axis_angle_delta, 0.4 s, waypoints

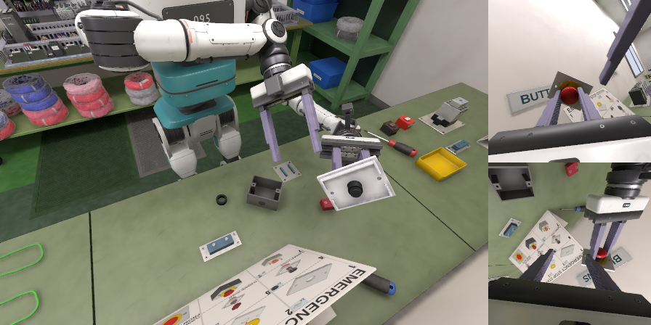R 573 6 301, 78 -22 -59, 59 56 58, 82. L 688 45 316, 55 -76 34, -75 -64 -20, 41. Base. Camera 782 -267 638, -54 36 -76, 53 85 3

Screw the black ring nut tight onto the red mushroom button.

right position: -3.6 -3.8 -6.5; rotation: 0.33 0.94 -0.13 17.1; gripper: 5.6
left position: 0.0 0.0 0.1; rotation: -0.81 -0.53 0.24 0.2; gripper: 3.0
base: 0.0 0.0 0.0
